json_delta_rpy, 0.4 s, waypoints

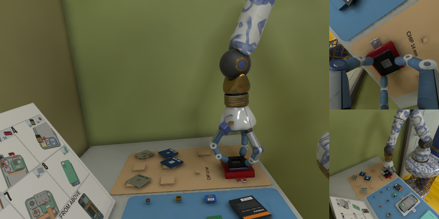R 397 -43 837, 1 0 -100, 61 -79 0, 53, tips 0 -34 137, 30 17 137, -30 17 137. Camera 442 579 1126, 22 -95 -21, -97 -20 -11

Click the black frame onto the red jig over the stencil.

{"arm": {"position": {"x": 0.1, "y": 0.0, "z": 0.8}, "rotation": {"roll": 0.0, "pitch": 0.1, "yaw": -0.1}, "grip": 0.40, "thumb": {"thumb_x": 0.0, "thumb_y": -2.2, "thumb_z": 3.0}, "index": {"index_x": 1.5, "index_y": 0.9, "index_z": 2.0}, "middle": {"middle_x": -2.0, "middle_y": 0.9, "middle_z": 3.1}}}
